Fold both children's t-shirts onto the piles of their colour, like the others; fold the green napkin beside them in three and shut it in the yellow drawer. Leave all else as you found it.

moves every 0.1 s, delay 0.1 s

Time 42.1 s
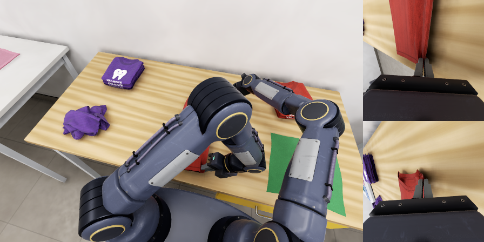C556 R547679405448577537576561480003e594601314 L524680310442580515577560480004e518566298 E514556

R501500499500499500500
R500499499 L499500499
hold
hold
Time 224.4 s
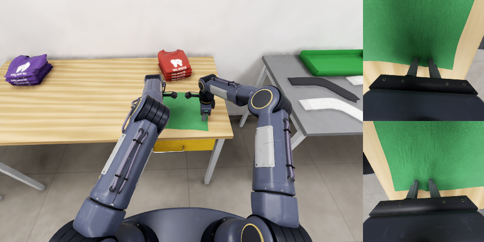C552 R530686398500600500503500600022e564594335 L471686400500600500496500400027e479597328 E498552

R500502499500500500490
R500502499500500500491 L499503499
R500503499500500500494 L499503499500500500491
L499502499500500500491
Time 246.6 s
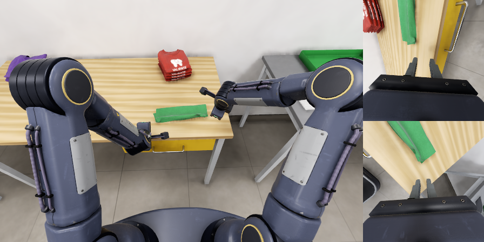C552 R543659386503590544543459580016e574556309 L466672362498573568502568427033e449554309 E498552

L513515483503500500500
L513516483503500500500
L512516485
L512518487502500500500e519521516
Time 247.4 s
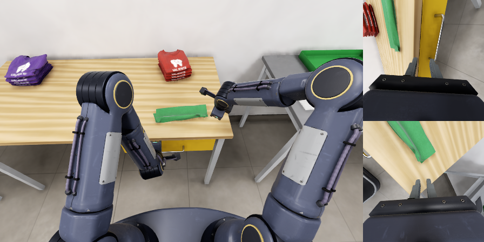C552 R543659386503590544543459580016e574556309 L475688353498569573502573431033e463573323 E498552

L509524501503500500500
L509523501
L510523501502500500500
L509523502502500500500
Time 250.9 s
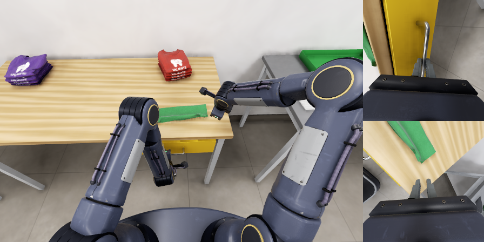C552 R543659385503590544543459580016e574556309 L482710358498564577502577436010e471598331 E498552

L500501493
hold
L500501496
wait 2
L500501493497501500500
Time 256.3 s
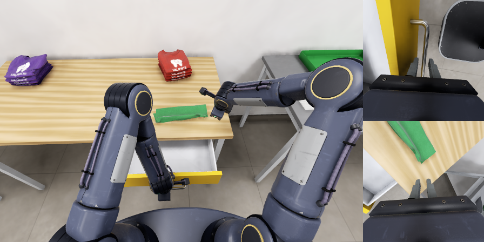C552 R543659386503590544543459580016e574556309 L483709313500598518502518402027e469577324 E498552

L496465497494501500500e514452464
L496465498494500501500e528452453
L497468499494499501500e544460443
R499500500500502500500 L496470506496496500500e555474438
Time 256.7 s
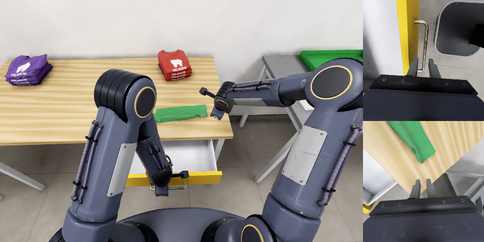C552 R543659386503590544543459580016e574556309 L482695312499600509502509400027e479558305 E498552

R497500502498505501500 L494469516499490499500e552485441
R496500503497508502500 L489470520499486500500
R496501504497508502500 L487471523500485500500
R495501504498508501500 L486471524500484501500
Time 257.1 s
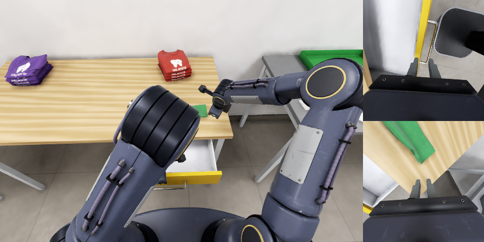C552 R541659387505591541551463577016e572558312 L478682321499600507519507402027e495553285 E498552

R495501503497508501500 L487473524500484501500
R495501504497508502500 L489478525500484500500
R495501505497509503500 L492486526500484499500
R494502505497509503500 L495493527500484498500
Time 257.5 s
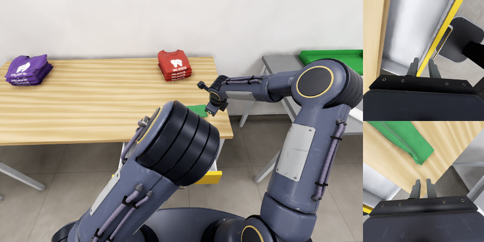C552 R540660389507593536562468572016e570560315 L474673332497600506542507409027e500555282 E498552

R494503506497510503500 L496496528501484498500
R494503506497509503500 L497496528501485498500
R494503506497510503500 L497496528501484498500
R495503506497509503500 L497496528500484498500
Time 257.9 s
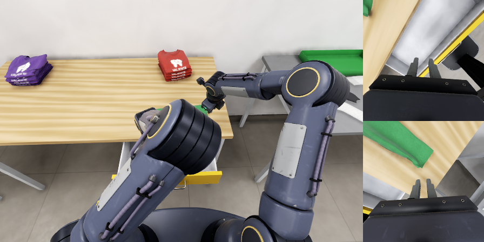C552 R537662392508595530573474564016e568564318 L473671344498600507562506422027e502561288 E498552

R495502506497509503500 L497496528500484498500
R494502506497509503500 L497496528501484497500
R494502506497510503500 L497496528501484497500
R494503506497510503500 L497496528501484498500
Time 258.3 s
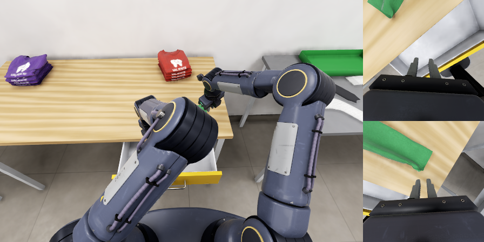C552 R535663395507597524582480554016e566568322 L472669356500600507579504439027e502566295 E498552

R494503506497509503500 L497496528500485498500
R494503506496509503500 L497496527500485498500
R494502506497509503500 L497496528501484498500
R494503506497509503500 L498496528501484498500
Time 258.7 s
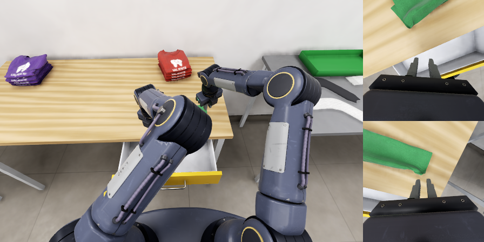C552 R533665398506598518589487543016e563572325 L471668368501600507591502459027e501572302 E498552

R494503506497510503500 L498496528501484497500
R493505507497510503500 L499500530501484498500
R491508508498509503500 L502505532501484499500
R490510508498509503500 L505509532501485499500
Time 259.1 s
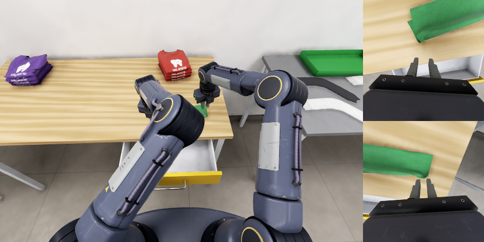C552 R530668401504599513595493530016e560578329 L472668382502600508598499482027e498580310 E498552

R490510508499509503500 L506510532501485500500
R490510508499509503500 L506510531501485500500
R490510508499508503500 L506510528501486500500
R492508506499507503500 L504508522502489500500
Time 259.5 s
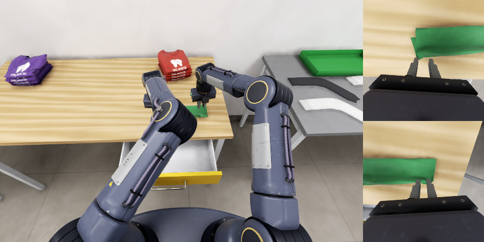C552 R526672405501599511598498518016e556585332 L474673395500600509600500503027e495591317 E498552

R495505503499505502500 L503505515501492499500e494519510
R497502501 L502502509501495499500e497516507
L501501504
hold
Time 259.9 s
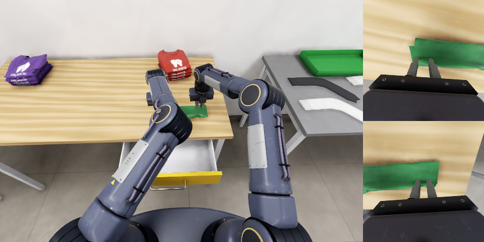C552 R524674406499600510599499513016e555587333 L475675400500600510599499512027e494597320 E498552

hold
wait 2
R500501500500501500523 L500501499500500500512
R500503500 L500503500500501500500
R499506501 L500505501
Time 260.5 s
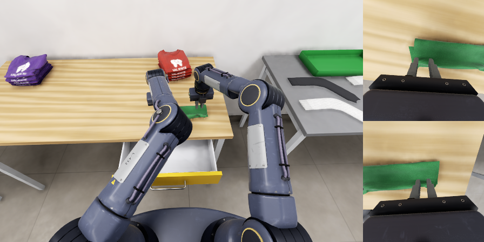C552 R525675407499600510599500512016e554588334 L476675400500599510599499511027e494597320 E498552

R499507501 L500507501500502501500
R500508501501500501500 L500508501500502501500
R500509501 L500508501501502500500
R500509501500501500500 L500507502501502500500
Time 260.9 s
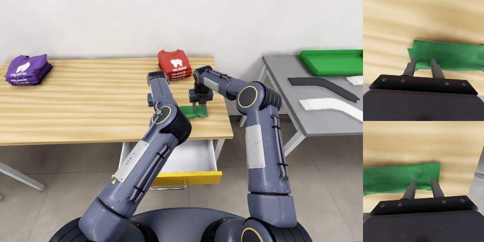C552 R525679408498599510599500512039e554591334 L476679401499599510600500508039e493600321 E498552

R499508501 L500507502500502500500
R499507501 L500507502500502500500
R499506500 L500506501
R500504500 L500504500500501500500
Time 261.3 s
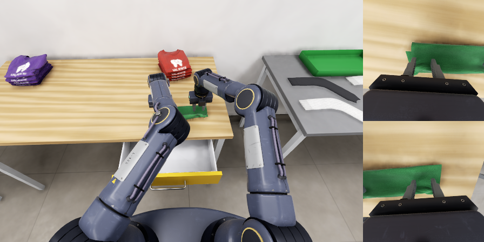C552 R524682409499599510599500511039e553594335 L476682402500599510600500506039e492602322 E498552

R500503500 L500503500
hold
hold
hold
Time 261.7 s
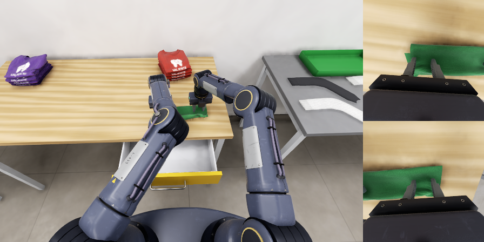C552 R524683409499599510599500511039e553594336 L476683403500599510600500505039e492603323 E498552

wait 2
R499500499
R499501499 L499501499
R500502499 L499503499
R500502499 L500503499
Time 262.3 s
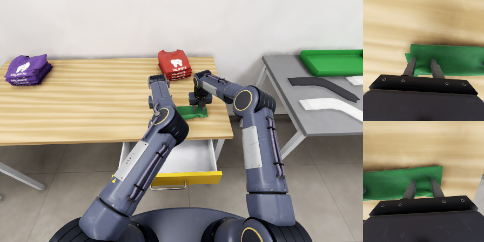C552 R524684409499599510599500511039e553595336 L476684403500599510600500505039e492603323 E498552

R500503499 L500503499
R500503499 L500503499
R500502499 L499503499
R500502499 L499502499
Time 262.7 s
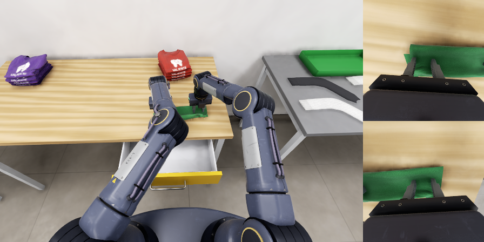C552 R524685409499599510599500511039e553596336 L476685403500599510600500505039e492604323 E498552

R499503499 L499503499
hold
R500503499
hold
hold
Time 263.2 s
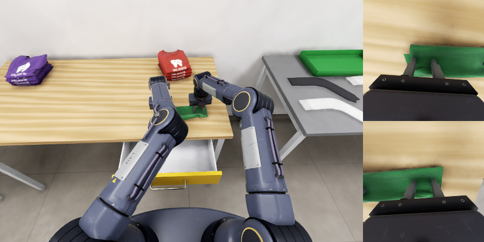C552 R524685410499599510599500511039e552596337 L476685403499599510600500505039e491605324 E498552

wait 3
R499503499501500500490 L500503499500501500490
R499503499501500500490 L500503499501501500490
R500503499500500501490 L499502499501500500490
R500502499
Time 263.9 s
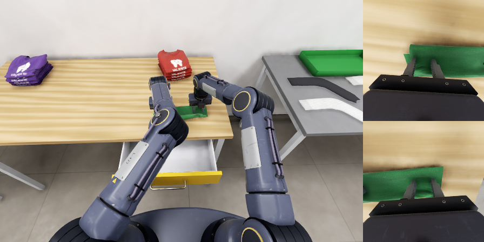C552 R524685410499599511599500511038e552596337 L476685403499599511600501505034e492604323 E498552

L500502500500500499490
R498503498500500500490 L500502499500500499490
R499503498500500500490 L500503499500500500490
R499502498500500500490 L500502499500500500490
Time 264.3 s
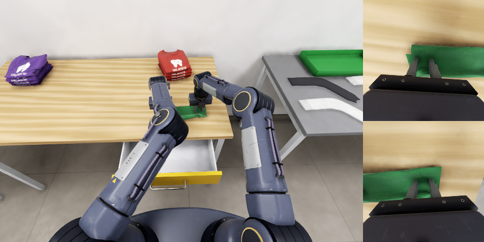C552 R525685410499599511599500511029e553596336 L476685404499599511600501505019e492605323 E498552

R499503498 L500502499500500499490
L500502499500500499491
R499503498499500501490 L500503499500500500495
R499503498499500501490 L500503499500500500495
